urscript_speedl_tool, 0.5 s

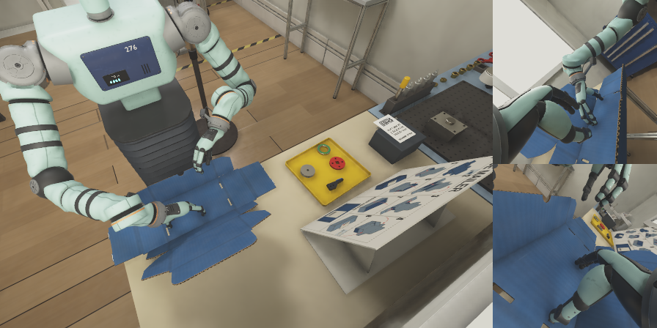R -207 671 283, 3 100 1, 90 -3 45, 81, tips 13 -10 102, 18 89 104, 4 91 105. L -149 574 410, -16 89 -42, 34 45 82, 38, tips 13 -14 105, 18 -64 105, 3 -65 105. Base. Camera 1463, -3 81 58, 100 4 0

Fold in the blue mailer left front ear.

speedl(in_tool([0.000, 0.001, 0.000, 0.00, 0.00, 0.00]), a=5) # right
rq_move(27) # right
set_thumb([0.000, 0.000, 0.000]) # right
set_index([0.000, 0.000, 0.000]) # right
set_middle([0.000, -0.002, 0.000]) # right
speedl(in_tool([-0.081, 0.105, -0.054, -0.57, 0.00, 0.18]), a=5) # left
rq_move(30) # left
set_thumb([0.001, 0.038, 0.000]) # left
set_index([0.000, -0.038, 0.000]) # left
set_middle([0.000, -0.037, 0.000]) # left
set_base([0.000, 0.000, 0.000])
